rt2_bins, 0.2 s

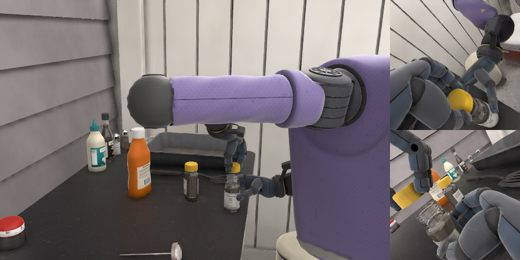R 384 211 46, 1 97 -24, 100 -1 1, 35, tips 17 11 105, 26 62 107, 7 62 107. L 380 219 131, 1 0 -100, -41 91 0, 30, tips 17 -15 106, 26 -60 106, 7 -60 106. Camera -365 842 488, 80 -54 -26, -55 -83 1

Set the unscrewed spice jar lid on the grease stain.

0 128 128 128 128 128 128 193 128 128 128 128 128 128 128 128 128 138 147 139 128 128 141 209 128 128 128 128 128 128 128 128 128
